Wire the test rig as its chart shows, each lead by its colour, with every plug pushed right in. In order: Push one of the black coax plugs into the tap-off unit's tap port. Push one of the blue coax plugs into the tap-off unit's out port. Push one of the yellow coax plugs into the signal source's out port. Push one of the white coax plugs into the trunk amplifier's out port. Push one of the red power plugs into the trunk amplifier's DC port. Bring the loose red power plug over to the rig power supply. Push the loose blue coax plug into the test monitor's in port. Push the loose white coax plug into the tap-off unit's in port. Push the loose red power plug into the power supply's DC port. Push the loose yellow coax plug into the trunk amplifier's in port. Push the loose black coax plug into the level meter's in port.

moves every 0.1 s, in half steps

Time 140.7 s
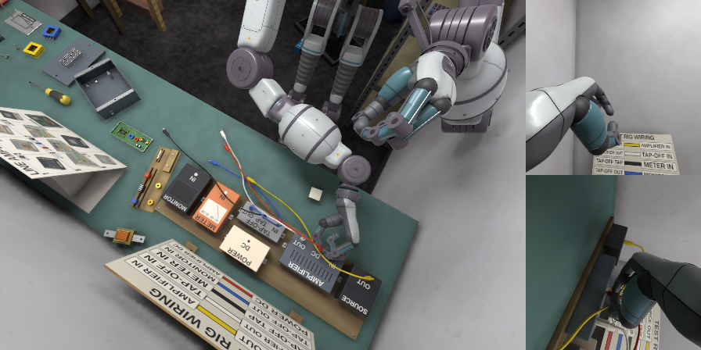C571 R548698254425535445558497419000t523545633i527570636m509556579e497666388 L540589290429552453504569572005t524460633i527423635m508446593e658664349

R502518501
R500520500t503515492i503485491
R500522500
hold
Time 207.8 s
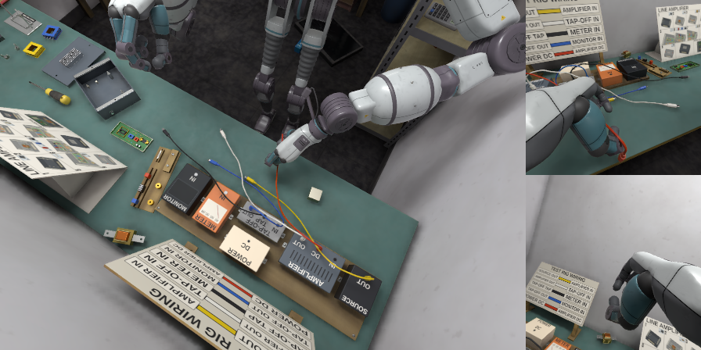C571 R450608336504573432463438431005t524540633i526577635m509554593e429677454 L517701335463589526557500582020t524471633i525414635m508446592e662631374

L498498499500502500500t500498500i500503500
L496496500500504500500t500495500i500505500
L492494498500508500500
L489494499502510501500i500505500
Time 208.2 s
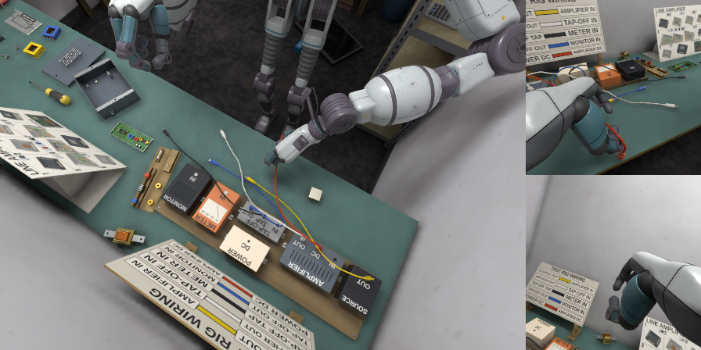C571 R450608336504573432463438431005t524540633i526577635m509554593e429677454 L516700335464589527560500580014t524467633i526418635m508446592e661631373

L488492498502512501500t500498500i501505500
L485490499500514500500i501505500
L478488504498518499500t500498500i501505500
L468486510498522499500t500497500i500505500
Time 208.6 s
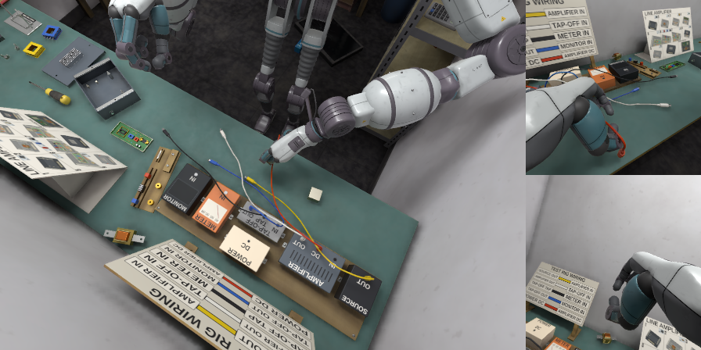C571 R450608336504573432463438431005t524540633i526577635m509554593e429677454 L513699335466589530566500575010t524465633i527423635m508446592e658629370

L458486514498526499500t500496500i500505500
L451488519498528499500t500496500i500505500
L448496522499526497500t500496500i501505500
L447504524499524497500t500496500i501505500
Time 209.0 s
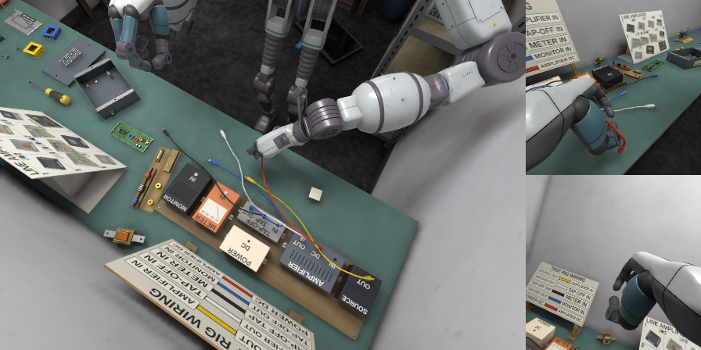C571 R450608336504573432463438431005t524540633i526577635m509554593e429677454 L504696339474590535580500560002t524460634i527429636m508446592e650630364

L455514521498522499500t500496500i501505500
L462520516498518499500t500495500i500505500e460510481
L478530507498512499500t500495499i500505499
L494536499t500495500i500505499
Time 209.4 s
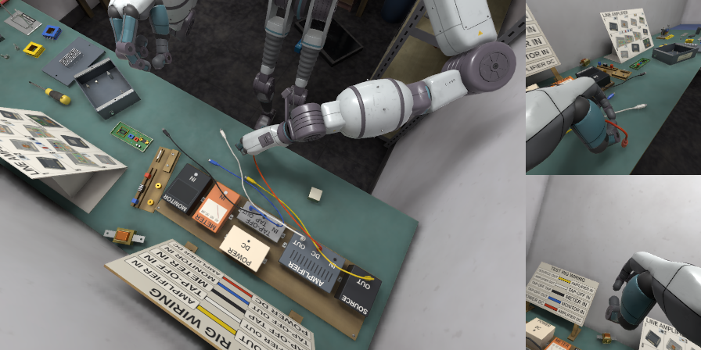C571 R450608336504573432463438431005t524540633i526577635m509554593e429677454 L496700343479591537587500549000t524455634i528435636m508446592e641633360

L507542490500502500500t500495500
L512540486t500495499
L515538481t500494499
L516536479t500494499
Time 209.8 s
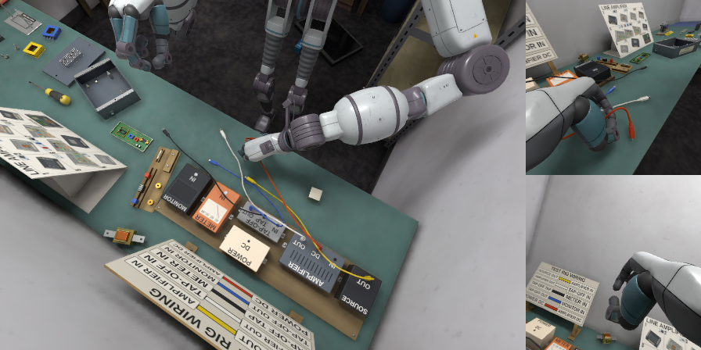C571 R450608336504573432463438431005t524540633i526577635m509554593e429677454 L498709340480591537588500548000t524452634i528436636m508446592e641635361

L515532476
L514528478t501493498
L511520483t501497498i501503498
L508514489t501494496i501506496m500500498
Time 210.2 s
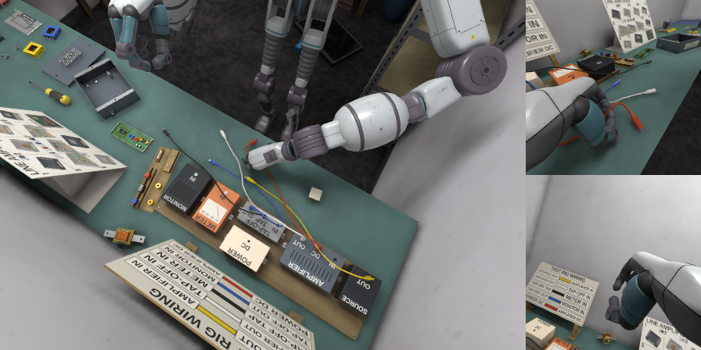C571 R450608336504573432463438431005t524540633i526577635m509554593e429677454 L501714336480591537588500548000t523450635i528435637m509446592e641637362

L506508494t502489494i502511493m500500496
Lt503486492i503513491
L500500500m500500496
Lm500500496
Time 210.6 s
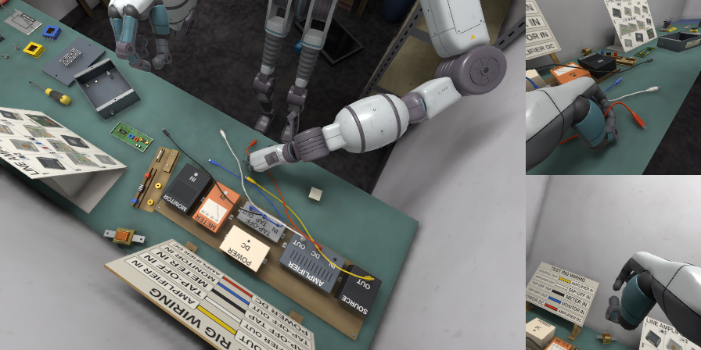C571 R450608336504573432463438431005t524540633i526577635m509554593e429677454 L502715335480591537587500548000t523450634i528436635m509446588e641637362

Lm500500496
Lm500500496
Lm500500496
Lm500500496
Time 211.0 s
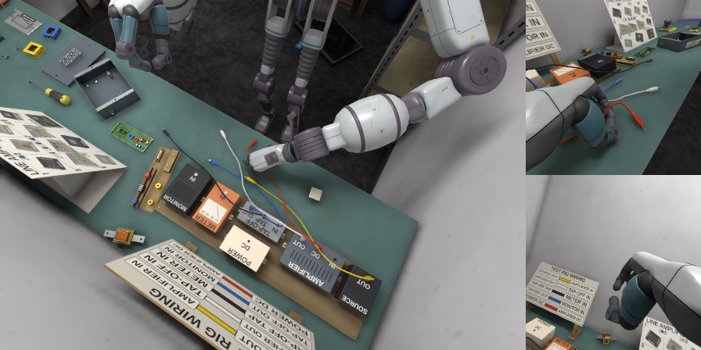C571 R450608336504573432463438431005t524540633i526577635m509554593e429677454 L501715335480591537587500548000t523450634i528436635m509446583e641637362

Lm500500496
Lm500499497
hold
Lm500499499
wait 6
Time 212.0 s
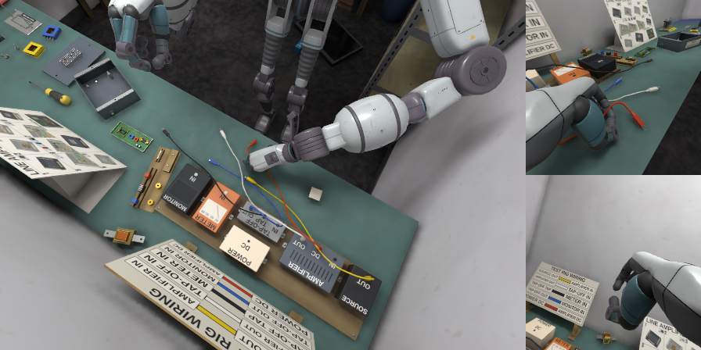C571 R450608336504573432463438431005t524540633i526577635m509554593e429677454 L501715335480591537587500548000t523450634i528436635m509444579e641637362

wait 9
Lt502491495i502508495m500500501
Lt501506501i499492501m500501507
Lt500521503i497478503
Lt500527503i497472503m500502510
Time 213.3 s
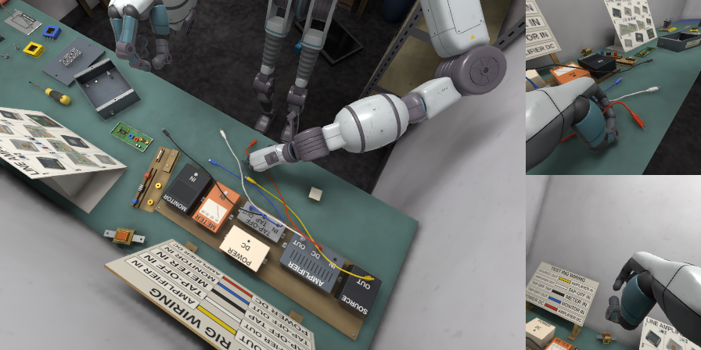C571 R450608336504573432463438431005t524540633i526577635m509554593e429677454 L501715335480591537587500548000t524456635i527428636m509446584e641637362

Lt500522502i497478502m500500509
Li498488500
Lt500504500
hold
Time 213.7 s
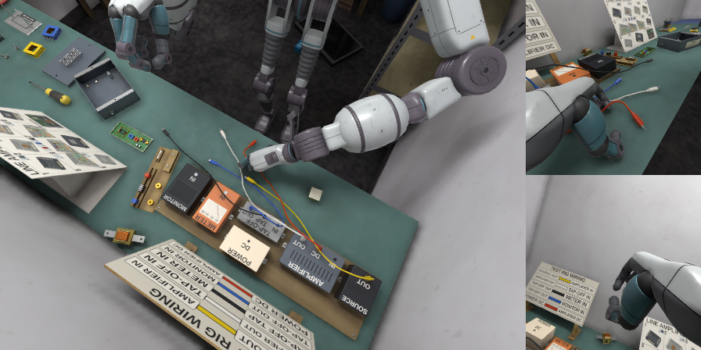C571 R450608336504573432463438431005t524540633i526577635m509554593e429677454 L501715335480591537587500548031t524477637i524406638m509446593e641637362

hold
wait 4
L501500498
hold
hold
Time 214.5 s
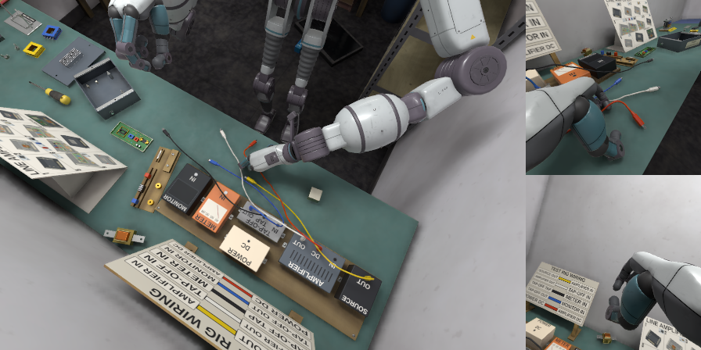C571 R450608336504573432463438431005t524540633i526577635m509554593e429677454 L502715335480591537587500548032t524478636i524405638m509446593e641637362

hold
hold
L498500499
hold
